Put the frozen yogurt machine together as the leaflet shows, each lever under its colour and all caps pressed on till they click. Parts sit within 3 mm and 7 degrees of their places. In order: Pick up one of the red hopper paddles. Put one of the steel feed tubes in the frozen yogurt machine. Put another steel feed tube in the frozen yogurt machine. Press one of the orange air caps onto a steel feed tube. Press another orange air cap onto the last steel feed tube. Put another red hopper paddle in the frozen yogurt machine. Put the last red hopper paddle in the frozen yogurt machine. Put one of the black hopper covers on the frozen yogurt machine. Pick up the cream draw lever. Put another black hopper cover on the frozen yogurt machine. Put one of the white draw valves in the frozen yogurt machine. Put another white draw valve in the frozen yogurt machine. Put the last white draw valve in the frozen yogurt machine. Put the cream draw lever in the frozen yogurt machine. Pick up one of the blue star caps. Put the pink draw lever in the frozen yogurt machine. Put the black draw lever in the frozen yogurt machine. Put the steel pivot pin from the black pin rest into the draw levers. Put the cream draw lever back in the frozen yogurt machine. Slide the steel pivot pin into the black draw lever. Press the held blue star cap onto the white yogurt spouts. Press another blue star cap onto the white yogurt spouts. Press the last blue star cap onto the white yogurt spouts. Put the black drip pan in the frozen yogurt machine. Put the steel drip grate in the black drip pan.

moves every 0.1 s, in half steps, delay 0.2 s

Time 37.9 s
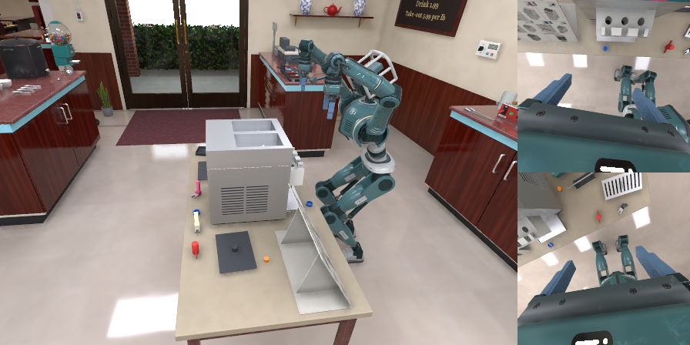C531 R562611666500600500505500600110e608591715 L576609558500600499504501600110e642589564

hold
R500496500 L500496500
R500484500e500484500 L500484500e500484500
R500468500e500466503 L500468500e501466498
R500456500e500456500 L500454500e500456500
R500448500e504456490 L500448500e496454505
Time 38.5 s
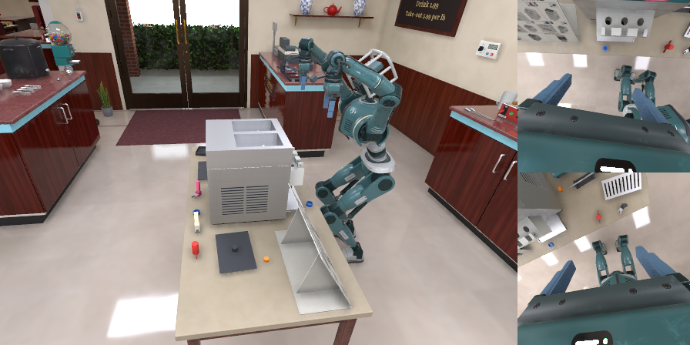C531 R562608666500600500505500600110e608588715 L576605558500600499505501600110e642585564

R500450500e505456488 L500450500e496456505
R500456500e503458497 L500458500e499458502
R500460500e500460500 L500462500e500460500
R500460500e500460500 L500460500e500460500
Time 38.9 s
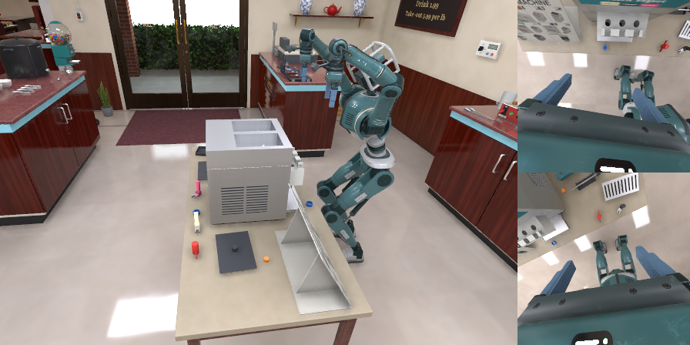C531 R562598666500600500505500600110e608580713 L576595558500600499505501600110e642578565

R500460500e500460500 L500460500e500460500
R500462500e499460502 L500460500e501460498
R500468500e495462509 L500468500e504462495
R500482500e495470515 L500482500e507472492
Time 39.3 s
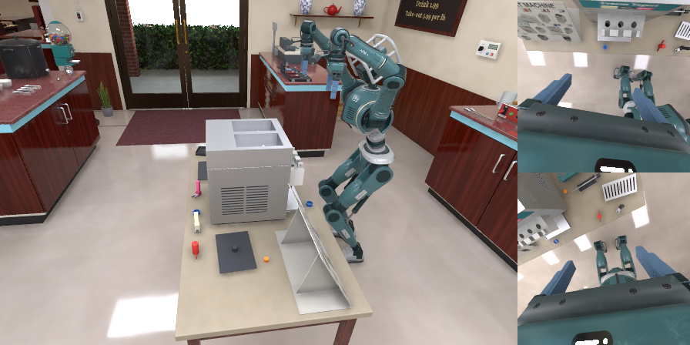C531 R562588666500600500505500600110e608569713 L576585558500600499505501600110e642567565

hold
hold
hold
R500498500
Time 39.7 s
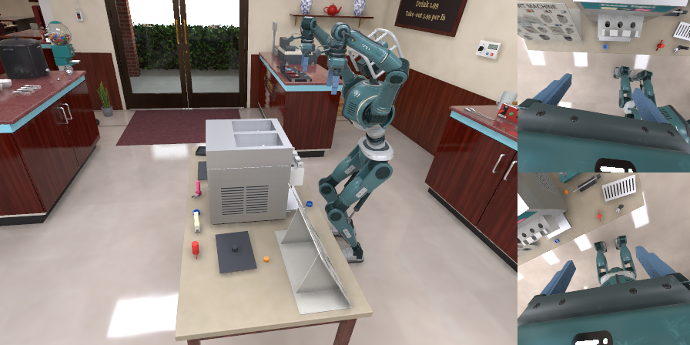C531 R562586666500600500505500600110e608565715 L576583558500600499504501600110e642563564

hold
L501506496501500498500
L503520487505502497500
L508544475508502494500
L513570461513504491500
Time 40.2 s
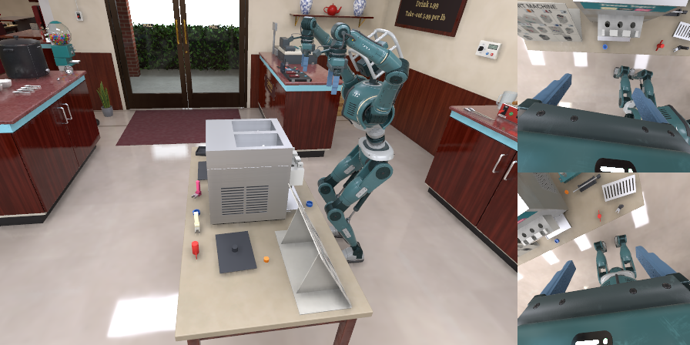C531 R562586666500600500505500600110e608566715 L577584558501600500505500600110e642564562

L518592455519506487500
L520608459523510486500
L522616469523514486500e509564444
L521620479525516487500e510558455
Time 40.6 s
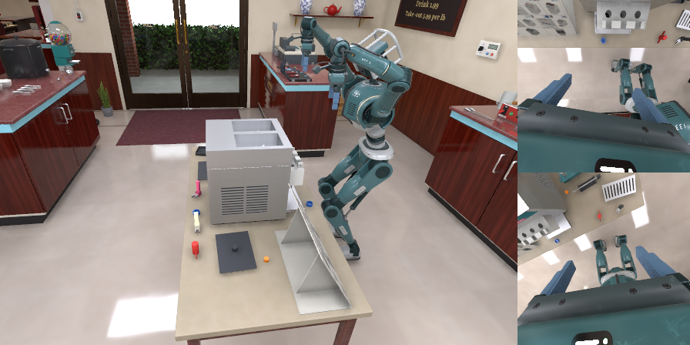C531 R562586666500600500505500600110e608566715 L580601549509599512508488599110e644575551

L519620493526518488500e507552464
L519622503528520489500e503560463
L519622514526522491500e501570462
L520620525526526494500e499576465
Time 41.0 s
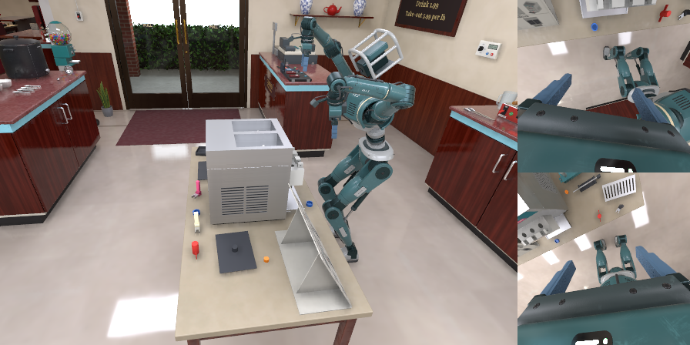C531 R562586666500600500505500600110e608566715 L584627546521593529519467593110e646588541

L520616538530528496500e496576470
L518610550530528499500
L517608560530530499500
L518602571531532503500
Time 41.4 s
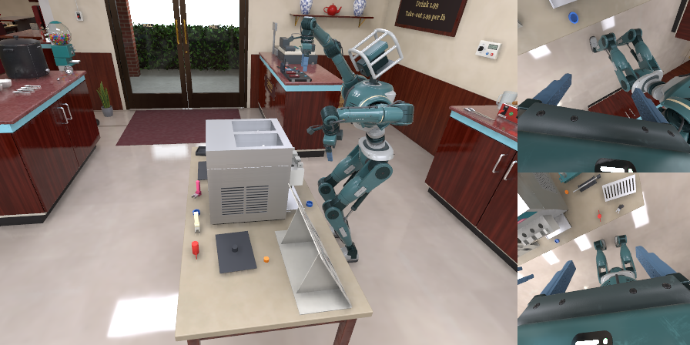C531 R562586666500600500505500600110e608565715 L588654553532584543534447578110e646605535

L519596579532534506500
L518586589533534508500
L520578596536536510500
L517570602536536513500
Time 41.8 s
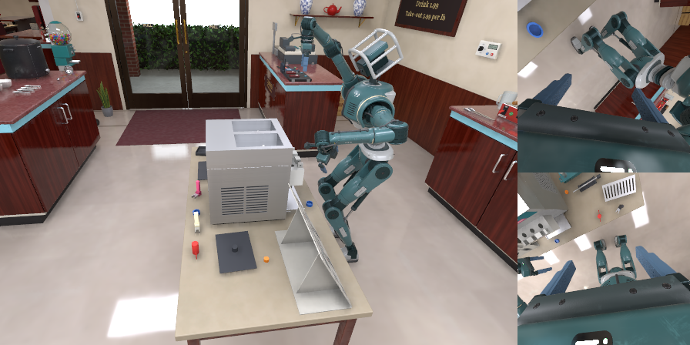C531 R562586666500600500505500600110e608565715 L593675569542574552553433552110e643628532

L518562608537536516460
L521552613537538519460
L521542616537538521460
L521534619539536523460
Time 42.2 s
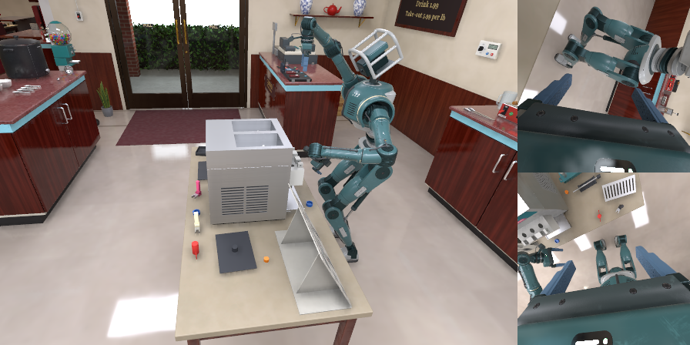C531 R562586666500600500505500600110e608565715 L597690592551563559570430515100e639653538

L523526620540536524463
L524520622540538527500
L524512619540538530500
L525504614540536530500
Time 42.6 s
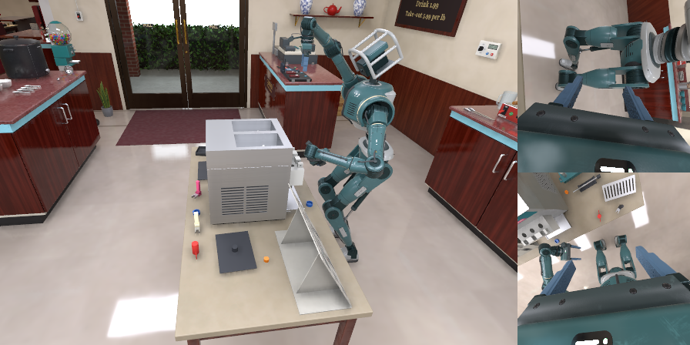C531 R562586666500600500505500600110e608565715 L601697618558555560580445474064e634672550

L525498612539536531500
L525496606539534531500
L524494603538534533500
L524494600538536536500
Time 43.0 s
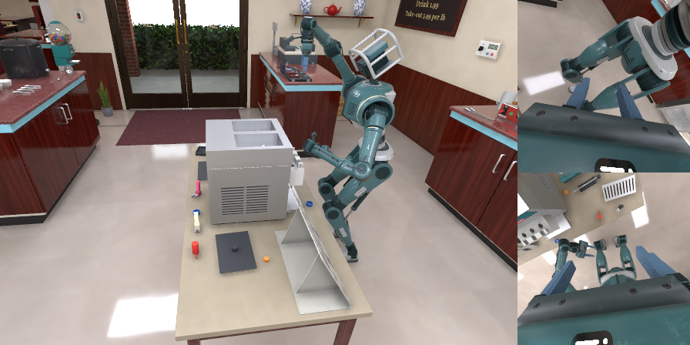C531 R562586666500600500505500600110e608565715 L606698641562552559577473443050e629682561

L521496595535536536500
L517500591533536539500
L506508585528536540500
L496518578521536542500
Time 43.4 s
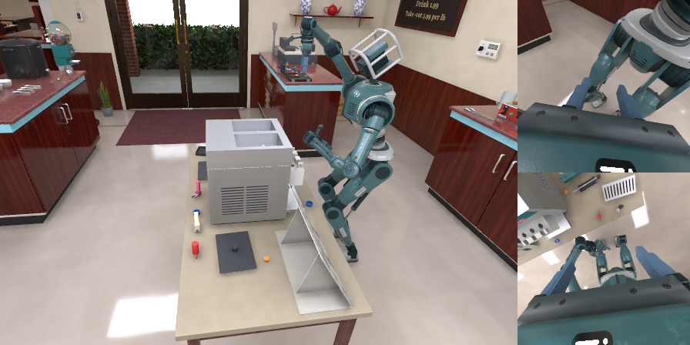C531 R562586666500600500505500600110e608565715 L612697665565553555557515419050e621691582

L476534558506530539500
L454548535485522532500
L427554508472512529500e428458531
L397554485465500528500e424446511
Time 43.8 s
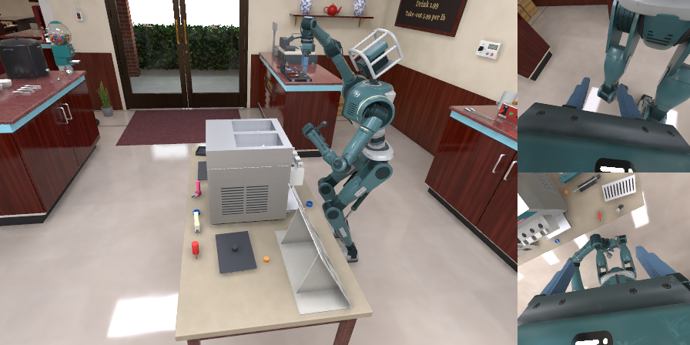C531 R562586666500600500505500600110e608565715 L610701680561564547529537412050e613691593

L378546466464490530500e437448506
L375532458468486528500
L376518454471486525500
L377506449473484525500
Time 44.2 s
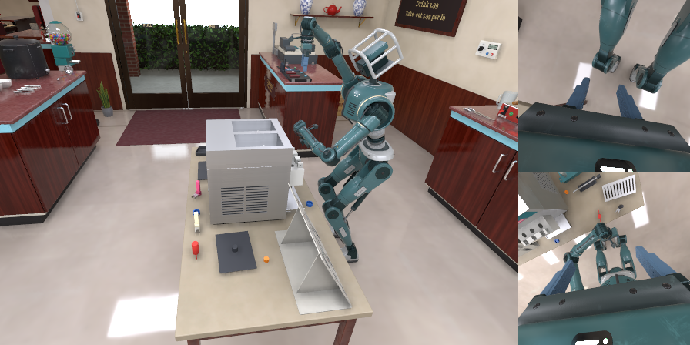C531 R562586666500600500505500600110e608566715 L586713677544586525521517404050e596679598

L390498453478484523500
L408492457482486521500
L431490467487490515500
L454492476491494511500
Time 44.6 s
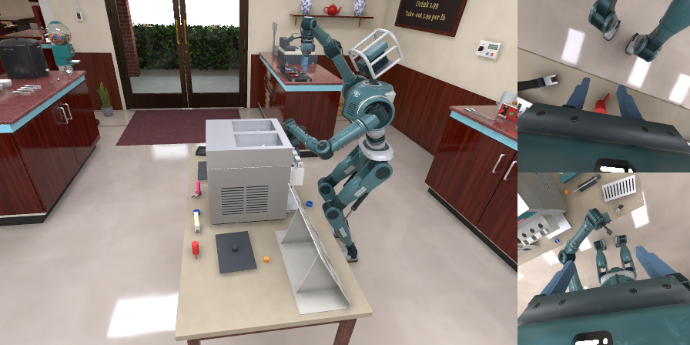C531 R562586666500600500505500600110e608566715 L561714666527596512531503405050e588670599

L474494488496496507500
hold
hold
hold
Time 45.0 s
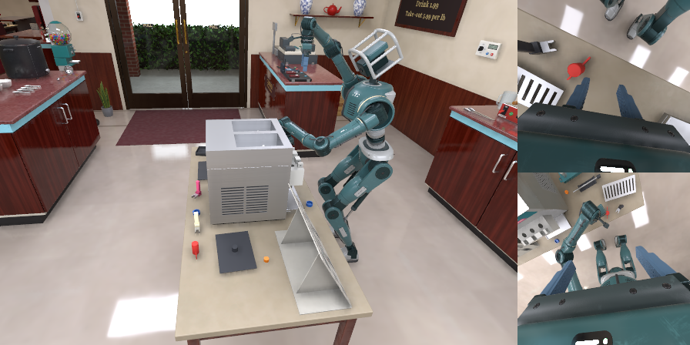C531 R562586666500600500505500600110e608566715 L552713662520598507535500406050e587667598

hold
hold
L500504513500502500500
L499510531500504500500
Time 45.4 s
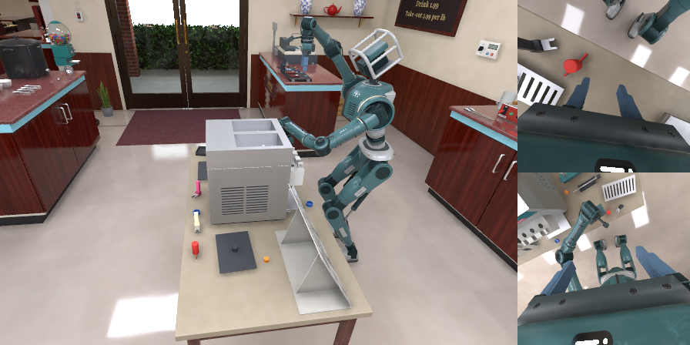C531 R562586666500600500505500600110e608566715 L552713662519598508535500406050e587667598

L498518554500508500500
L496526568499510502500
L498534564499510502500
L499538547500508500500
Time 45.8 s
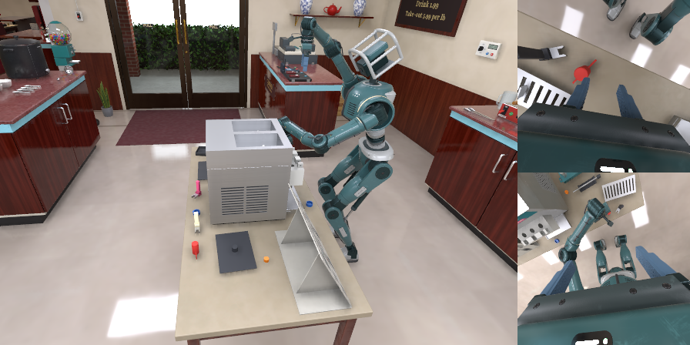C531 R562586666500600500505500600110e608566715 L551716672520598506530500405050e585667609

L499540523
L499538507500502500500
L502534501
L501526498
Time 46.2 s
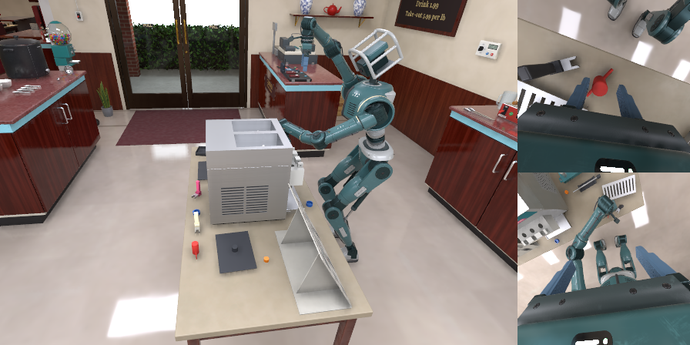C531 R562586666500600500505500600110e608566715 L551725679521598505526499403050e586667617

L498514499
hold
hold
L500500500500500500460
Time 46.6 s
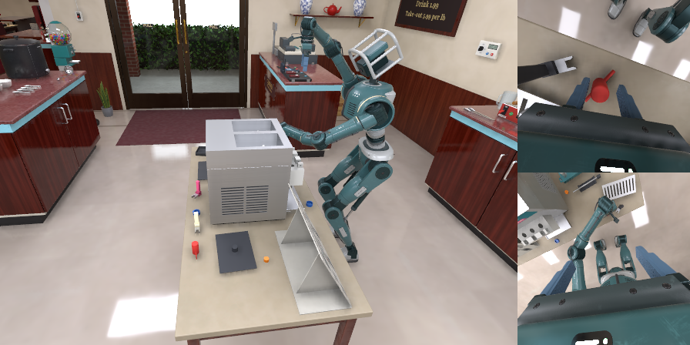C531 R562586666500600500505500600110e608566715 L551728679521598505526499403050e587668618

L500500500500500500460
L500500500500500500460
L500500500500500500461
hold
hold
